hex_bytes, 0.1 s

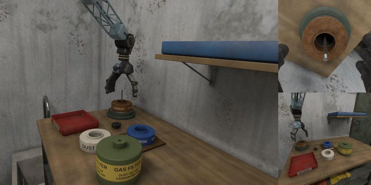R -83 236 961, -1 100 -1, -91 0 42, 137, tips 0 -81 176, 30 78 179, 0 79 178, -30 79 178. Camera 379, 2 24 97, 100 -6 0

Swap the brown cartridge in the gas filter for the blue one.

800800800800800800190800800800800800800800800800800800800
